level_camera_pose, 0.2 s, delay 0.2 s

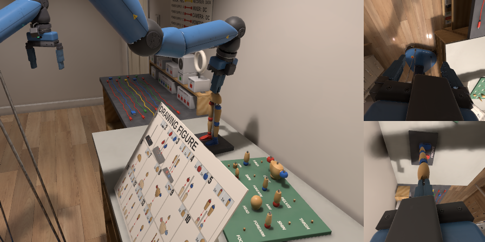R 133 311 991, -16 97 20, -78 0 -63, 5. L -505 264 1070, 0 100 0, 100 0 -1, 94. Base. Camera 1325, 1 41 91, 100 -3 0
R533578498484597520422500437005 L374566518500600500600500499094 B500500500

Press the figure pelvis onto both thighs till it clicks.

R533580498484597520422500437000
